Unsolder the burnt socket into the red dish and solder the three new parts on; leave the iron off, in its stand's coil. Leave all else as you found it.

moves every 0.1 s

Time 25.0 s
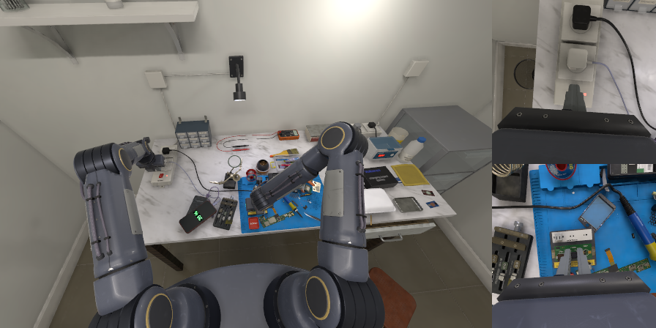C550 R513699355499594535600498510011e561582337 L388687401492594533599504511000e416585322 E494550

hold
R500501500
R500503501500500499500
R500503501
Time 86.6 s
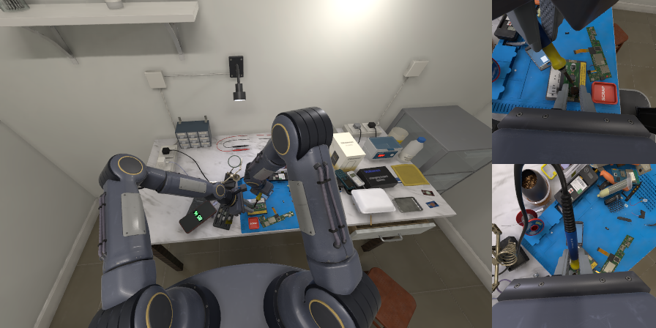C550 R518684367519594529583500445016e526559320 L507700353565576507511500401021e417601327 E494550

hold
hold
hold
hold
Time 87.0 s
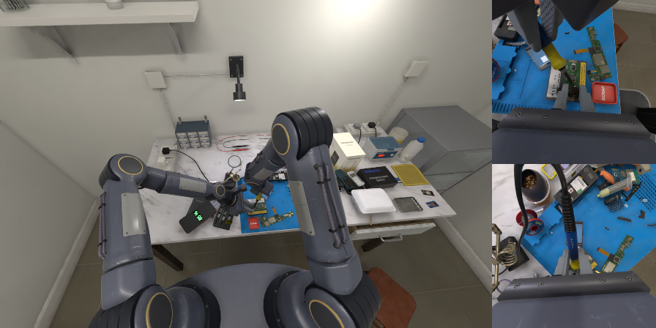C550 R518684367519594529583500445016e526559320 L507700353565576507511500401021e417601327 E494550

hold
hold
hold
hold
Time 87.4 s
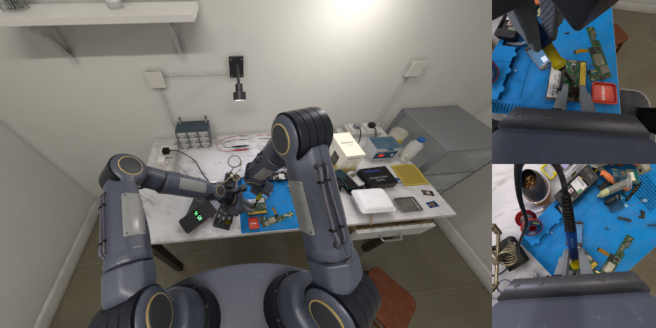C550 R518684367519594529583500445016e526559320 L507700353565576507511500401021e417601327 E494550

hold
hold
hold
hold
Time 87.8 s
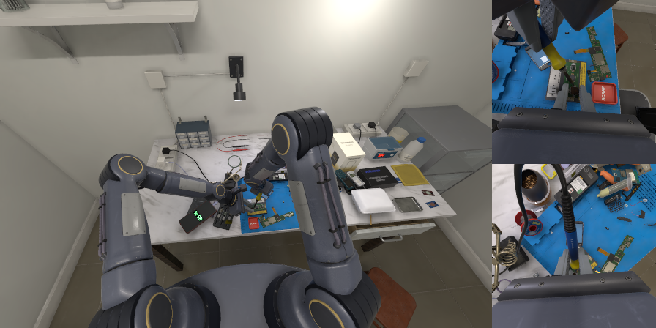C550 R518684367519594529583500445016e526559320 L507700353565576507511500401021e417601327 E494550

hold
hold
hold
hold
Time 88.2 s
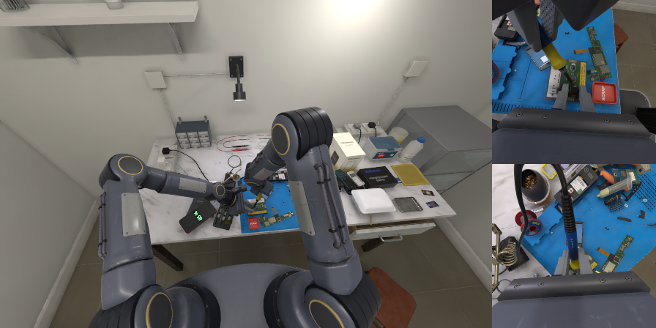C550 R518684367519594529583500445016e526559320 L507700353565576507511500401021e417601327 E494550

hold
hold
hold
hold
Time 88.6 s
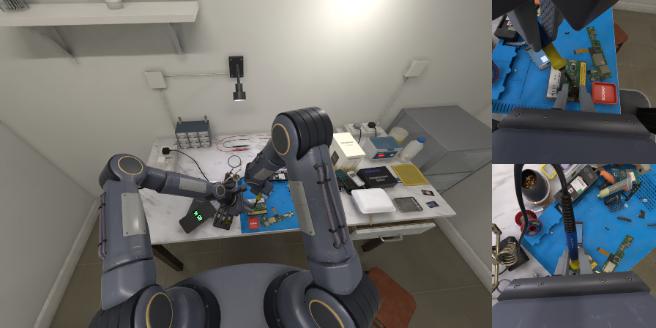C550 R518684367519594529583500445016e526559320 L507700353565576507511500401021e417601327 E494550

hold
hold
hold
hold
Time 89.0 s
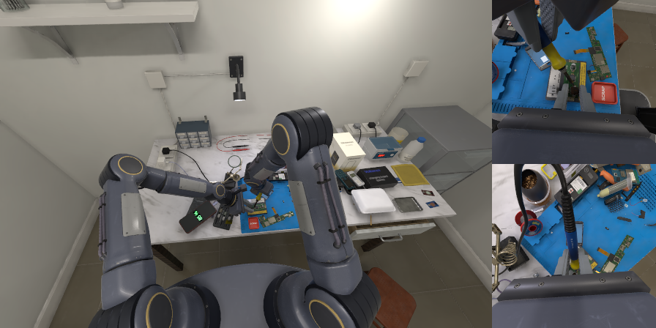C550 R518684367519594529583500445016e526559320 L507700353565576507511500401021e417601327 E494550

hold
hold
hold
hold
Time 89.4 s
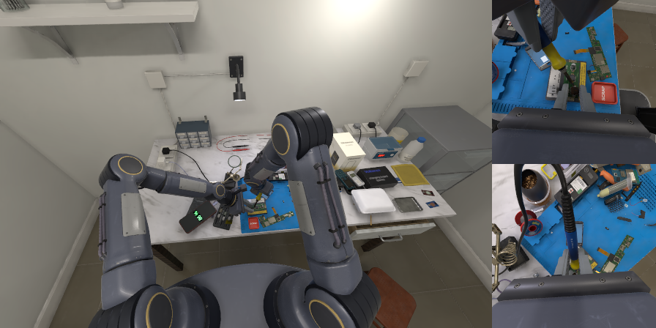C550 R518684367519594529583500445016e526559320 L507700353565576507511500401021e417601327 E494550

hold
hold
hold
hold
